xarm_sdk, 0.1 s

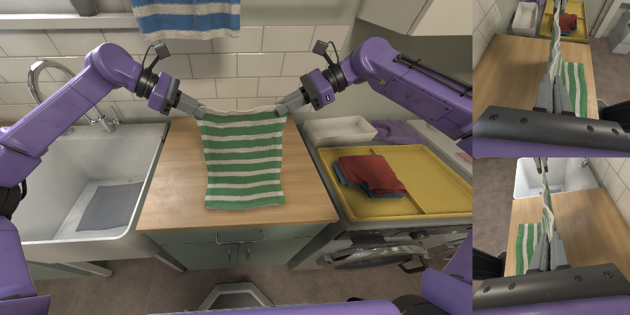R 544 -153 309, 5 82 -57, 100 0 8, 7. L 543 72 308, 5 -82 -57, -100 1 -9, 6. Base. Head -3 48. Camera 129 -4 570, 67 -4 -74, -5 -100 0
right.set_servo_cartesian([544.0, -152.8, 309.2, 171.8, -54.8, 96.6])
right.set_gripper_position(65)
left.set_servo_cartesian([543.4, 72.2, 308.2, -171.1, -54.7, -97.7])
left.set_gripper_position(52)
base.move(0.0, 0.0, 0.0)
head.move(-3.1, 48.0)

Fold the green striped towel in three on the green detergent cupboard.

right.set_servo_cartesian([569.7, -152.3, 273.1, 171.5, -54.8, 96.5])
right.set_gripper_position(70)
left.set_servo_cartesian([569.0, 72.3, 272.0, -170.9, -54.6, -97.7])
left.set_gripper_position(1)
base.move(0.1, 0.0, 0.0)
